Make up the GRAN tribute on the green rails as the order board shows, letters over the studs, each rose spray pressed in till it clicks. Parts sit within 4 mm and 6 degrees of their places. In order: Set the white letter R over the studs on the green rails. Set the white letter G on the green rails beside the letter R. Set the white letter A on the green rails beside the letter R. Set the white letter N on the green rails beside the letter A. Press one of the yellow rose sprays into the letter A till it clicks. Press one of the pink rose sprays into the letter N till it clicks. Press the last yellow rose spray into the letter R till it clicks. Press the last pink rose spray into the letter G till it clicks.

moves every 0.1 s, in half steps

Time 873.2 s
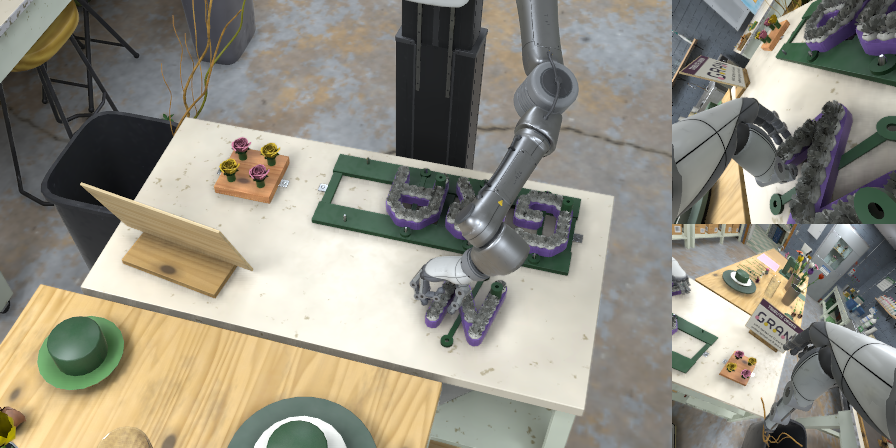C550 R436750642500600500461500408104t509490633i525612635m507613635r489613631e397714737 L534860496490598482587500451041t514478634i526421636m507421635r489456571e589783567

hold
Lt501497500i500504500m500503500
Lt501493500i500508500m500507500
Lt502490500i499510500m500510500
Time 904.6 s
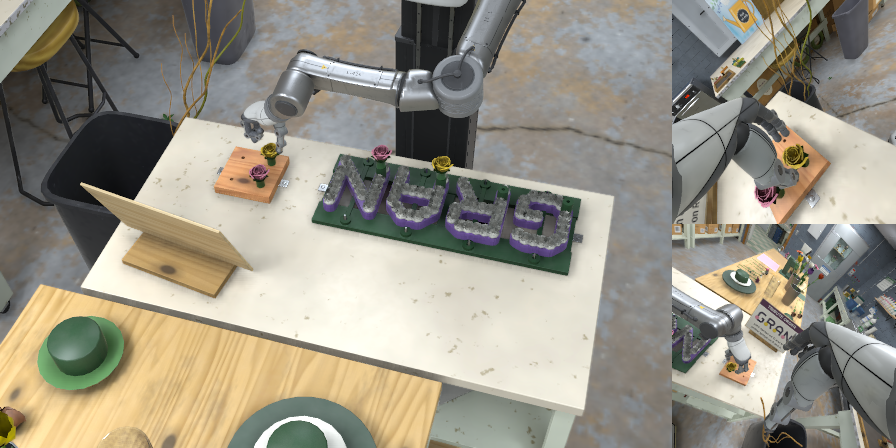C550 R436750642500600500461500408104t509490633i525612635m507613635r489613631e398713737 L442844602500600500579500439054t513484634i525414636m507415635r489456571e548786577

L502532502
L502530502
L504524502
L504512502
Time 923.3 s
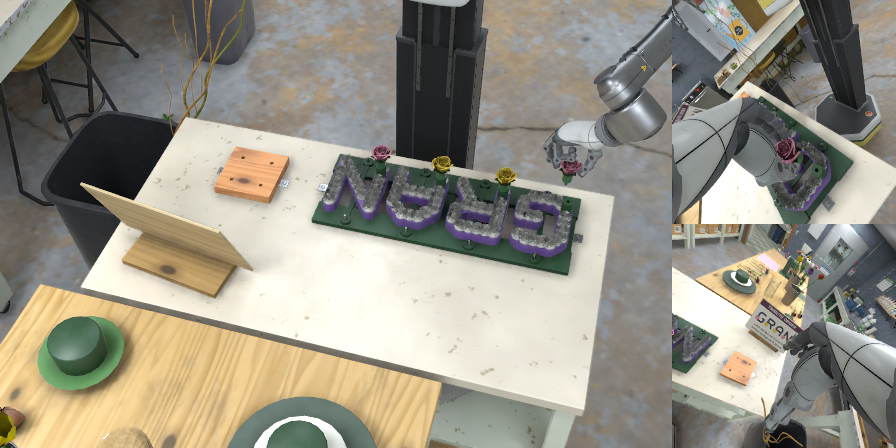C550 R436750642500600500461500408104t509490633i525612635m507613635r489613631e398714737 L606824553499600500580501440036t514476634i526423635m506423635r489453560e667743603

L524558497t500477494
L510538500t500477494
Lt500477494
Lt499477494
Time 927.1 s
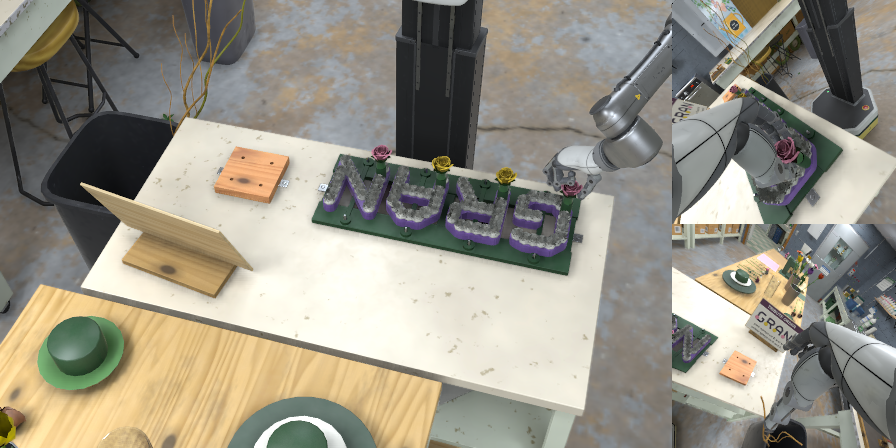C550 R436750642500600500461500408104t509490633i525612635m507613635r489613631e398713737 L607839553500600500580500440036t514476633i526424635m507424634r489453560e666753601

L502498502m500499500
L502498502i500499500
Lt500500499m500499500
L500494504t500502500i499498500m500498500
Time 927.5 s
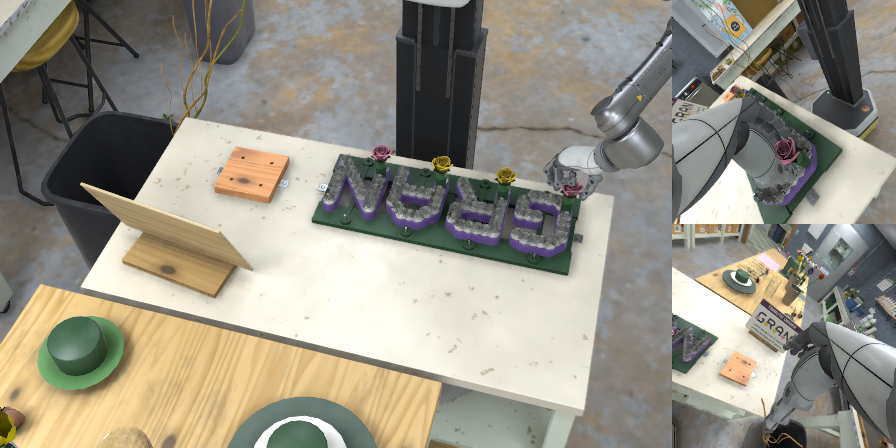C550 R436750641500600500461500408104t509490633i525612635m507613635r489613631e398714737 L608839553500600500580500440040t514478633i527422635m507422634r489453560e667752601

L500482504t499507500i499493500m500493500r500501503
L500468502t498510501i499489501m500488501r500503506
L500446502t498510500i500488500m500488501r500503507
L500426504t499508500i500491500m500491501r500502507
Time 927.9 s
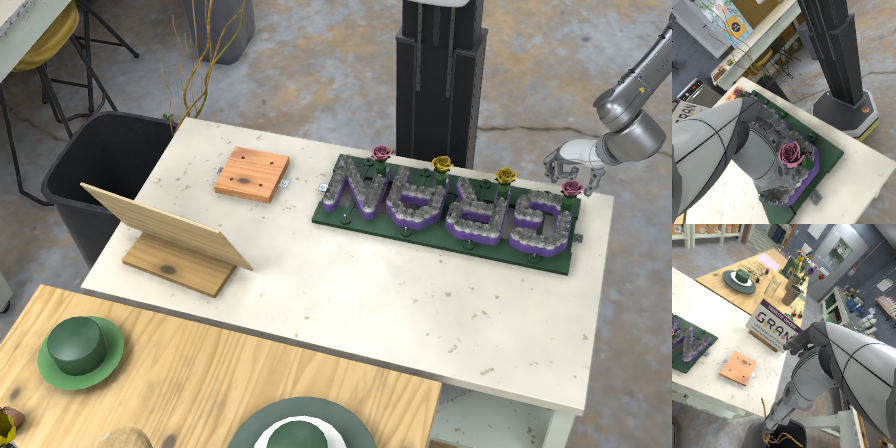C550 R436750641500600500461500408104t509490633i525612635m507613635r489613631e398714737 L608833553500600500580500440061t512488634i526411636m507410635r489456566e667748602

L500402508t499504500m500496500
L504392516r500500503
L509408536
L513436552r500500501
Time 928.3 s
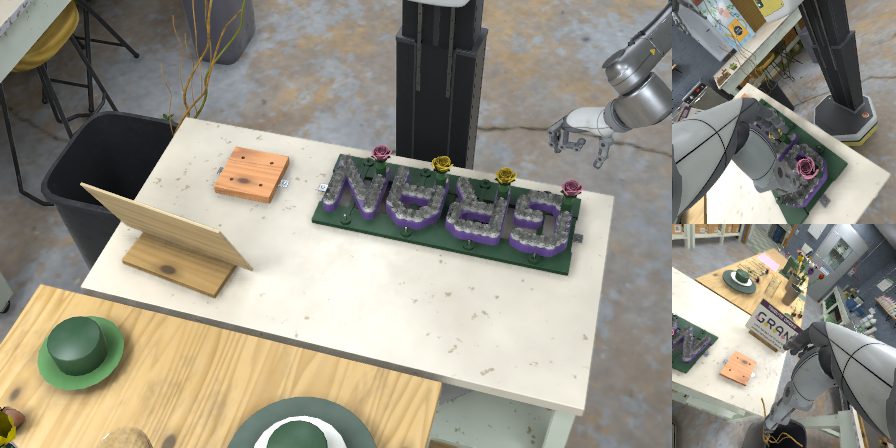C550 R436750641500600500461500408104t509490633i525612635m507613635r489613631e398714737 L609813556500600500580500440069t512492634i526407635m507406635r489457571e670735608

L515468554
L513488546
L509500526502500500500
hold
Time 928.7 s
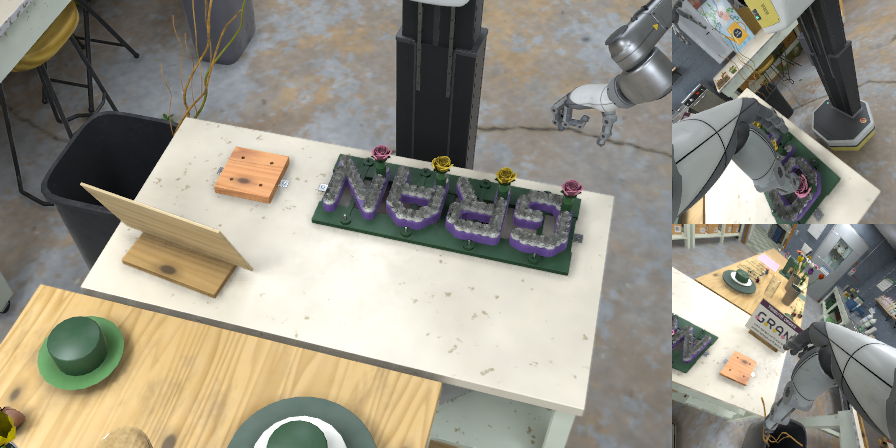C550 R436750642500600500461500408104t509490633i525612635m507613635r489613631e398713737 L611809565500600500580500440069t512492634i526406635m507406635r489457571e671726614

L500500502
hold
hold
hold
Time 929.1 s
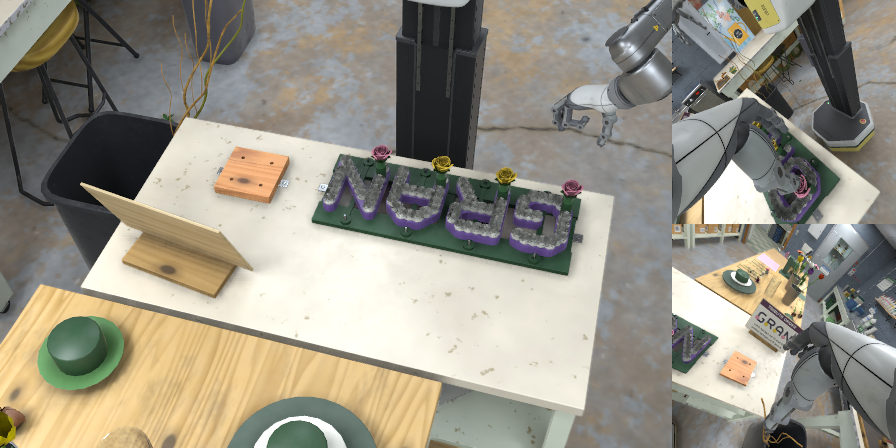C550 R436750641500600500461500408104t509490633i525612635m507613635r489613631e398714737 L611809565500600500580500440069t512492634i526406635m507406635r489457571e671726614

hold
L502500504
L502500504
hold
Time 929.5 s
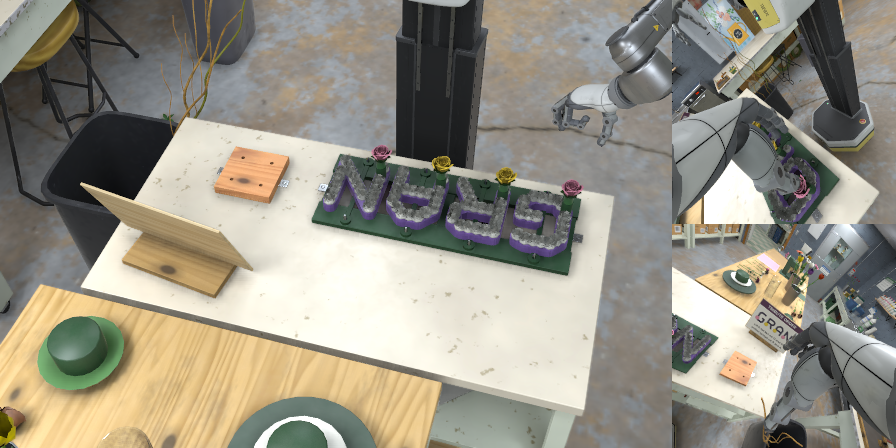C550 R436750642500600500461500408104t509490633i525612635m507613635r489613631e398714737 L611809565500600500580500440069t512492634i526406635m507406635r489457571e671726615

hold
hold
hold
hold
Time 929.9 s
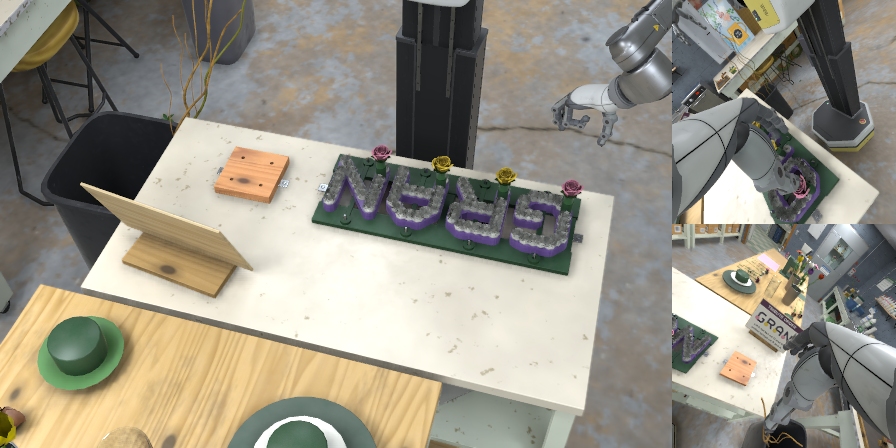C550 R436750642500600500461500408104t509490633i525612635m507613635r489613631e398714737 L611809565500600500580500440069t512492634i526406635m507406635r489457571e671726615

hold
hold
hold
hold
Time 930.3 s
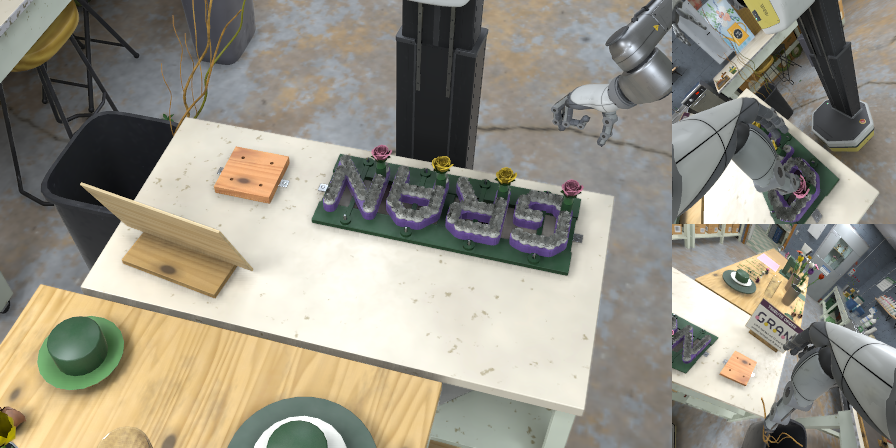C550 R436750642500600500461500408104t509490633i525612635m507613635r489613631e398714737 L611809565500600500580500440069t512492634i526406635m507406635r489457571e671726615

done
